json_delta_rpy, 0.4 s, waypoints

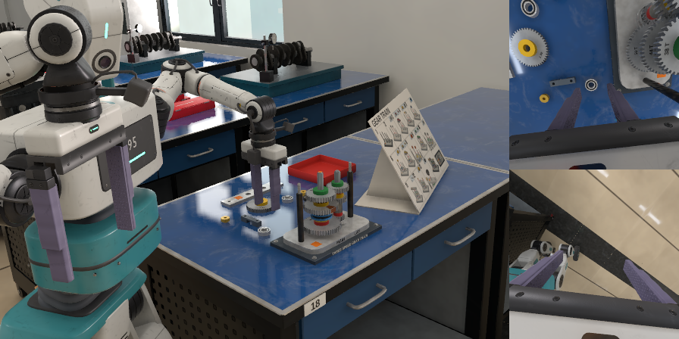R 332 -385 398, 0 0 -100, 0 -100 0, 128. L 257 449 93, 1 0 -100, 89 -47 0, 55. Base. Camera 769 -944 731, -34 88 -34, 94 34 -6

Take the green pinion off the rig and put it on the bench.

{"right": {"position": {"x": 0.3, "y": 0.2, "z": -0.1}}, "left": {"position": {"x": 87.0, "y": 24.2, "z": 115.3}, "rotation": {"roll": -0.2, "pitch": 0.3, "yaw": 0.1}}, "base": {"forward": -0.1, "left": 0.0, "turn_left": 0.0}}
